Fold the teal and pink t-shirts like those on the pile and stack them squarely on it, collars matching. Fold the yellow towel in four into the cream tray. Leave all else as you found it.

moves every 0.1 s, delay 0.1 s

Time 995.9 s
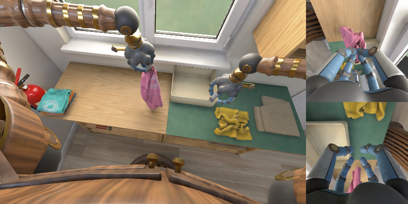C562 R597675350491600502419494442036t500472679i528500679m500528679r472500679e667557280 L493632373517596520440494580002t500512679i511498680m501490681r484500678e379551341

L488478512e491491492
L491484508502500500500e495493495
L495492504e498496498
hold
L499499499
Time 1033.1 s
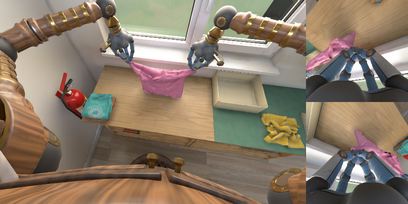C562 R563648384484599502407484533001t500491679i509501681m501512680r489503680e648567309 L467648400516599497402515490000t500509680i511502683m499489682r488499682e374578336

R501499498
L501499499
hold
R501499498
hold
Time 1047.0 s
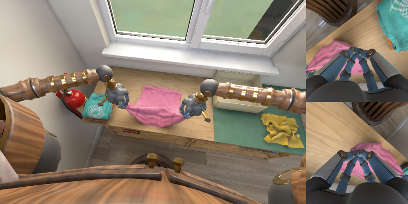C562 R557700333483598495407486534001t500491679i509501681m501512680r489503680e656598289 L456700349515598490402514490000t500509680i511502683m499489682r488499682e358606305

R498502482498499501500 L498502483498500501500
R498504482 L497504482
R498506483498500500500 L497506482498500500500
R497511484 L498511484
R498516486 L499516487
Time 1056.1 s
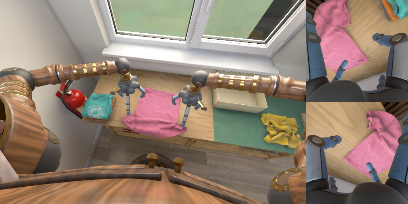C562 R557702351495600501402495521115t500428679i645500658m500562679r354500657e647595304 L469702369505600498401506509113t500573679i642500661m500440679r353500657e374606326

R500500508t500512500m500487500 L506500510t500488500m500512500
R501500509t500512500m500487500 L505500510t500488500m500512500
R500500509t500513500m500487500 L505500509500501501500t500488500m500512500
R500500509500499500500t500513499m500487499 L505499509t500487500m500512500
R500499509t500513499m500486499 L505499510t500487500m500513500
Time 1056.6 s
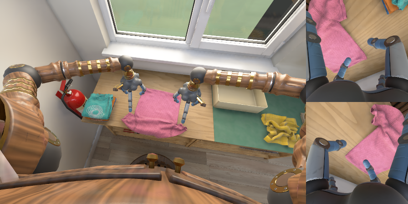C562 R557702357496600500402496520072t500448679i645500658m500540679r354500657e644595307 L473702376504600499401504511072t500552679i642500661m500461679r354500657e380606331

R500499509t500513500m500487500e494496508 L505500510501501500500t500487500m500513500
R501500508501499499500t500511500m500495500e493497508 L506500509t500487500m500506500
R500500508t500512500m500495500 L505499509500501501500t500487500m500505500
R500500509500500499500t500512500 L505499509t500488500
R501500509t500503498i499500500m500492497r501500501 L506500510t500496497i503500497m500510496r501500501
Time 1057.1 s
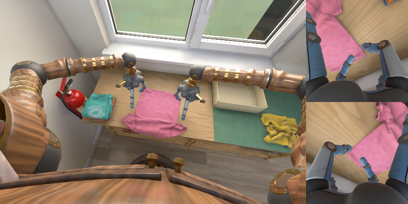C562 R557703362497600500402497519042t500466679i645500658m500528679r354500657e642594309 L475703381503600499401503512040t500533679i642500661m500473679r354500657e384605334

R500500509t500501500i501500500m500498500r501500500 L506500510501501500500t500498499i504500496m500501499r500499500
R500500509500499500500t500501500m500498499 L505499509t500498500i505500496r500499500
R500499508t500512496i497500503m500487493r503500503 L505499509501501501500r500500499
R500499509501499499500t500500501i501500500m500502500r498500499 L505500509
R500500509t500498501i501500499m500503502r499500499 L505500509i501500499r498501498
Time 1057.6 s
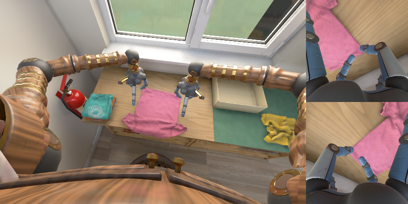C562 R557703368498600500402498518019t500478676i644500659m500517675r355500659e638594312 L478703388502600499401502514030t500525678i646500658m500476678r356500660e390605338

R501500509t500504498i497500502m500495498r502500501 L505499510r497500497
R500499508t500500501i501500500m500502501r499500499 L506499510500501500500r497500497
R500499508500499499500t500505498i498500502m500494497r499500499 L506500509500501501500r495500496e513496510
R501500509t500498502i503500498m500507503r495500496 L505500509501501501500r497500497
R500500508r495500496e492497508 L504499508r495500496
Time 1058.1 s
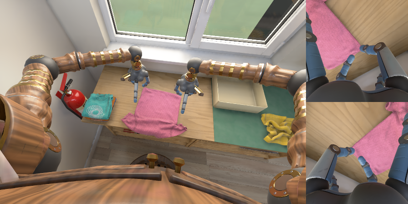C562 R558703373499600500401499517020t500478677i644500659m500518676r359500662e635594315 L481703393501600499401501515030t500525678i646500657m500475678r357500661e395604342

R500500506t500497502e493497507 L503499507r495500496
R500499505e494500505 L503499505
R500499503r499500499e495503503 L503499503r498500498
L502499501500501500500
hold
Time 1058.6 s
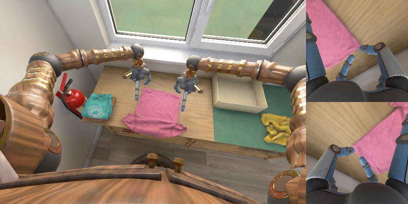C562 R558703377499600500401499516029t500475679i646500657m500524678r354500658e634593316 L483703397501600499401501516030t500525678i646500657m500475678r354500657e397604343

hold
hold
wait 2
R499499498 L499498499
hold
hold
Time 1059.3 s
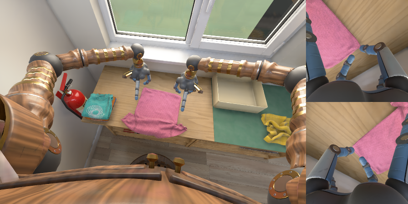C562 R557703376499600500401499517029t500475679i646500657m500524678r354500658e634593316 L483703397501600499401501517030t500525678i646500657m500475678r354500657e397604343

hold
R500500499 L500501498
R500505499e497508502 L500506499e504508502
R500514499e497517502 L500514499e504516502
R500522499e497523502 L500521499e504522501
R501525499e496525502 L500525499e505524501
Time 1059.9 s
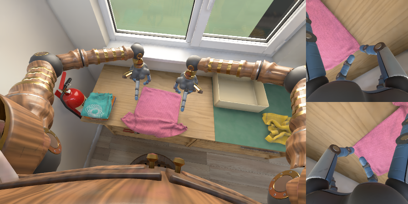C562 R557704377499600500401499517029t500475679i646500657m500524678r354500658e634592317 L483704397501600499401501517030t500525678i646500657m500475678r354500657e397603343

R500523499e497524501 L500523499e504523501
R500520499e497522502 L500520499e504522501
R500517498e498520502 L500517498e503520501
R500514498e498519502 L500515498e503519502
R500509499e499515502 L500509499e502514503
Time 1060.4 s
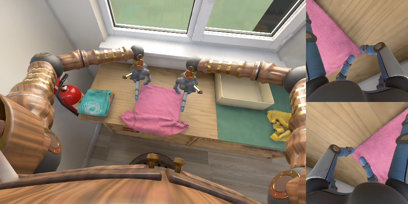C562 R557704376499600500401499517029t500475679i646500657m500524678r354500658e634594317 L483704397501600499401501517030t500525678i646500657m500475678r354500657e397604343

Re498508502
hold
hold
hold
hold
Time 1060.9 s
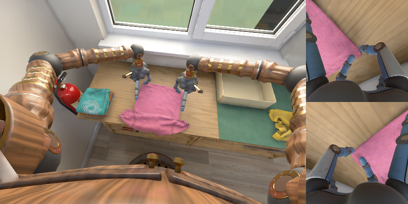C562 R557703377499600500401499517029t500475679i646500657m500524678r354500658e634593317 L483703397501600499401501516030t500525678i646500657m500475678r354500657e397603343

R499502499 L502502499
R497505499 L504505498501500501500
R496508500500499499500 L506508497
R495511500 L506511497
R496512499 L504513498
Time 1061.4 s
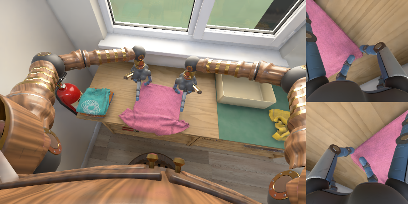C562 R556706377500600500401500516029t500475679i646500657m500524678r354500658e632594317 L484706397500600500401500517030t500525678i646500657m500475678r354500657e399604344

R499512499 L502513498
R500510499 L501510498
R500507498 L500506499
R500503499 L499503500
L499501499
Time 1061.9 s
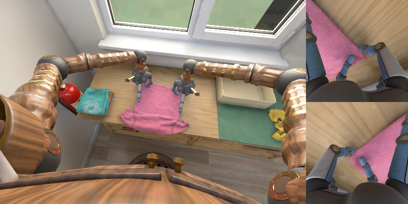C562 R555711377500600500401500516029t500475679i646500657m500523678r354500658e630598318 L485711396500600500401500517030t500525678i646500657m500476678r354500657e401608343

Rm500502501 Lm500499501
hold
Rt500503500m500500501 Lt500498500m500500501
R500501499t500505500m500497501 L501501499500499501500t500496500m500503501
R499501499t500505500 L502501499t500496500
R498502499t500505500m500497501 L502501499t500496500m500503501
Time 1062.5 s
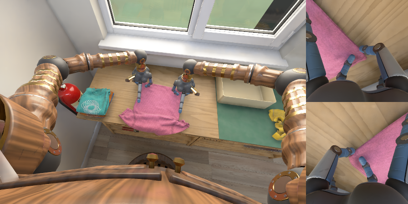C562 R555711377500600500401500516023t500479679i646500657m500521678r354500658e630598318 L486711397500600500401500516024t500522679i646500657m500479678r354500657e401608344

R498502499t500505500m500497501 L502502499t500496500m500503501
R498501499t500505500m500497501 L502502498t500496500m499503501
R498502500t500505500m500497501 L502501498t500496500m499503501
R498502500t500506500m501496501 L502501498t500496500m500503501
Rt500505500m500497501 L502501499t500496500m500503501
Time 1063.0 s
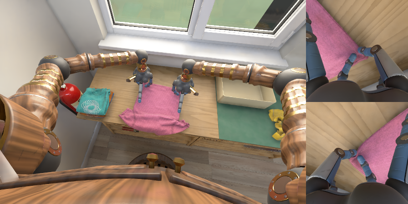C562 R553711378500600500401500516008t500487679i646500657m500515678r354500658e629599319 L487711397500600500401500516011t500516679i646500657m500485678r354500657e402608344

R499502499t500505500m500496501 L502501499t500495500m500503501
R498502499t500506500m500496501 L502502498t500495500m500503501
R498502499t500506500m500498501 L502502498t500495500m499503501
Rt500507499m500499499 Lt500495500m500503501
Rt500514491i498500502m500483490r503500503 Lm500505502
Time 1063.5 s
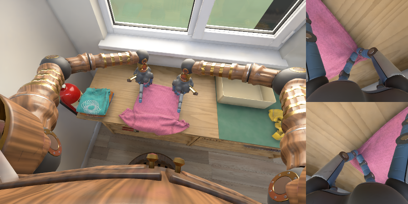C562 R553711378500600500401500516000t500492682i646500657m500511680r354500658e628599319 L488711397499600500401499516000t500511680i646500657m500491679r354500657e403609345

Rt500524484i494500505m500469479r507500506 Lt500492496i499500501m500508496r501500501
Rt500530478i491500508m500460470r507500506 Lt500480488i495500504m500523484r506500505
Ri492500506r508500506 Lt500470480i493500506m500535472r507500506
Ri492500506r508500506 Lt500468478i492500506m500538469r508500506
Ri492500506r508500506 Lt500469479i492500506r508500506
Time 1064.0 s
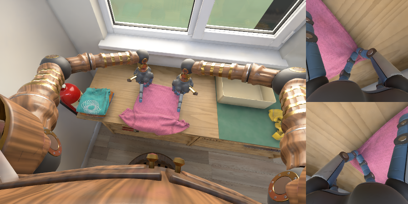C562 R553711378500600500401500516000t500492681i636500666m500510679r364500666e628599319 L488711397500600500401500516000t500510681i639500663m501492679r361500663e404608345

Ri492500505r508500505 Li492500506r508500506
Ri492500505r508500505 Li492500505r508500505
R499502499r507500504 Li492500505r508500505
R499499500i493500504r507500504 L499499499i492500505r508500505
R499496501r506500503 L499496499i492500505r508500505
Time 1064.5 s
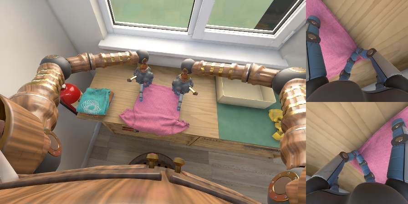C562 R552711378500600500401500516000t500492681i626500672m500510679r375500673e628599319 L488711397500600500401500516000t500510681i628500671m501492679r372500671e404608345

R500491503r505500502e499492504 L498491500i491500505r509500505
R500486504i497500501r504500502 L497486500
R499485506r504500502 L497485501r504500502
R499486508i497500501r504500501 L497486503i497500501r503500501e500491504
R499487511i496500501 L496487506r503500501e500490504
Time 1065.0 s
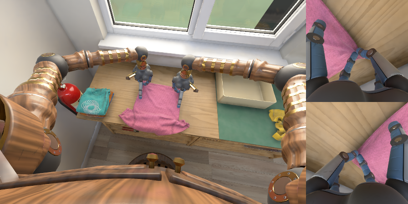C562 R552705380500600500401500516000t500492681i619500676m500510679r383500677e628595320 L487705397499600500401499516000t500510681i618500676m501492679r382500676e402606344

R499489513r501500500 L495489509i498500501
R498491514i498500501 L495490511
R498492515 L495492510
R498494515 L495494510
R499496515 L496496511
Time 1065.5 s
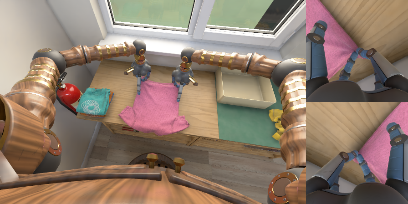C562 R551700388500600500401500516000t500492681i616500677m500510679r385500677e625593323 L484700402499600500401499516000t500510681i616500677m501492679r384500677e401602346

R498497514 L497497511
R499498513 L498498509
R500499510 L499498507
R499499507 L499499506501500500500
R499499503
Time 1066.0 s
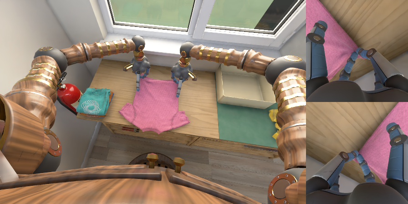C562 R551699396500600499401500516000t500492681i615500677m500510679r385500677e620593326 L483699408499600500401499516000t500510681i616500677m501492679r384500677e402601347

hold
R501499499
L500499499
hold
L500499499
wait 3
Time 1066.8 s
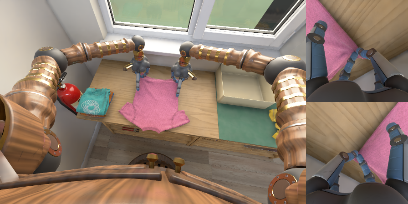C562 R550699397500600500401500516000t500492681i615500677m500510679r385500677e619593326 L483699409499600501401499516000t500510681i616500677m501492679r384500677e403601347

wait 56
R500501497e497500502 L500501497
R500504495e497500502 L500504495
R499506494e497504500 L499506494
R499508493 L499508493
R499511492 L499511492
R500512492 L499512492e503505499
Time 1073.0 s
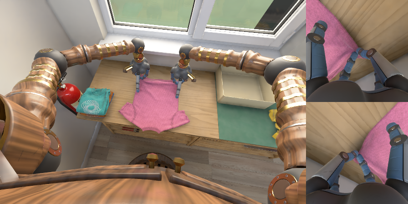C562 R550703394500600500401500516000t500492681i615500677m500510679r385500677e620594326 L482703406499600500401499516000t500510681i616500677m501492679r384500677e402604345

R500511494 L500510494
R500508497 L500508497
R501506504 L501506504
R502503512 L502503512
R502500513 L503500513
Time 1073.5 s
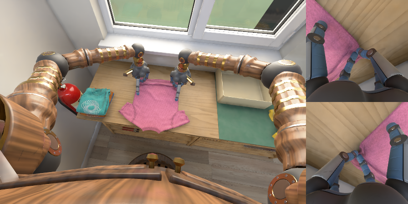C562 R550708394500600500401500516000t500492681i615500677m500510679r385500677e619597326 L482708406499600501401499516000t500510681i616500677m501492679r384500677e403605345

R502499511 L502499511
R502498508 L502498508
R502498505 L501498505
L501498502
R500499500
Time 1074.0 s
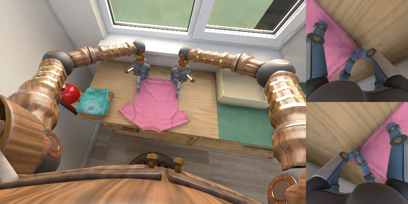C562 R551708399500600500401500516000t500492681i615500677m500510679r385500677e615598327 L483708412499600500401499516000t500510681i616500677m501492679r384500677e407605347

hold
hold
L499500499m499538470
L499501499t500480486i508500496m499526480r492500496
L499502498t500501495i520500488m499501494r483500491
L500502498t500512497i521500487m500481500r478500487
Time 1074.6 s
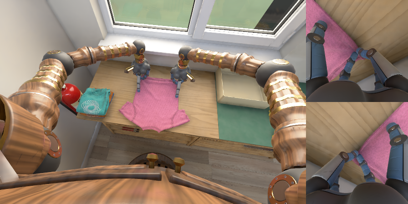C562 R551708400500600500401500516000t500492681i615500677m500510679r385500677e615598327 L483709412499600501401499516000t500510681i618500676m500492679r383500676e407605347

Lt500518500i516500489m500479501r481500487
L499499499t500516502i513500490m500481503r486500489
Lt500507501i509500493m500492501
L499499498m500498500
Lm500501500
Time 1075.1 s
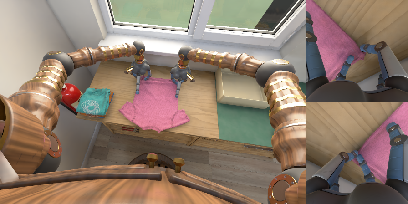C562 R551708400500600500401500516000t500492681i615500677m500510679r385500677e615598327 L482709412499600501401499516037t500528679i644500659m500472679r356500659e407606347

Lr499500499
L499499499
L499497498
L499489497
L498480495e495490503
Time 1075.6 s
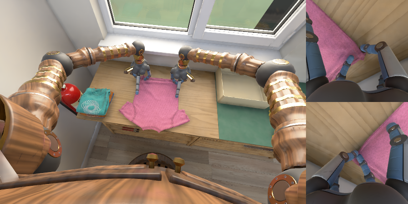C562 R551708400500600500401500516000t500492681i615500677m500510679r385500677e615598327 L482708411499600501401499516036t500528679i646500658m500472679r354500657e405605346

Re496499503 L498477490e492488502
L499479485e491491500
L500481476e488493497
L502485466
L504487458
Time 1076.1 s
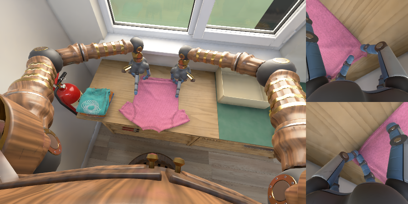C562 R551708400500600500401500516000t500492681i615500677m500510679r385500677e615597327 L481697401500600501401499516036t500528679i646500658m500472679r354500657e397600344

L507489453
L509492449e490502493
L510494449e494503495
L512495451e497506496
L513498454e501508497
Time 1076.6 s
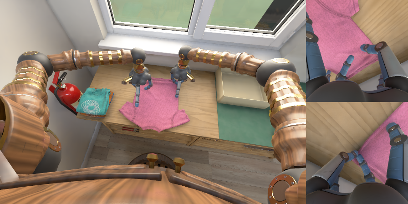C562 R551708400500600500401500516000t500492681i615500677m500510679r385500677e615597328 L486693374500600502401499516036t500528679i646500658m500472679r354500657e390601340

L516499456e505509499
L518500456e508510500
L521500455
L523500455
L526500457
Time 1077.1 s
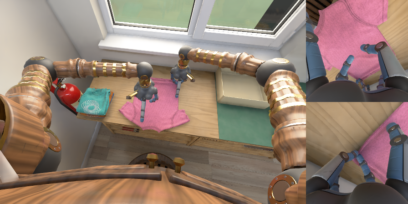C562 R551708400500600500401500516000t500492681i615500677m500510679r385500677e615597328 L495693352499600501401499516036t500528679i646500658m500472679r354500657e392606339

L529499461
L531500468
L533500475
L536501483e536509511
L538501489
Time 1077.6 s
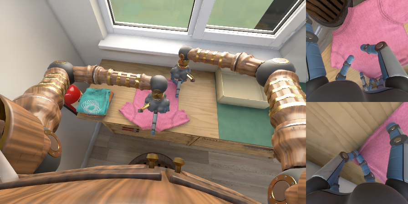C562 R551708400500600500401500516000t500492681i615500677m500510679r385500677e615597328 L514693335499600501401499515036t500528679i646500658m500472679r354500657e412615344

L541502490
L543504491
L544506491
L544507491e545506503
L543508492e543504502
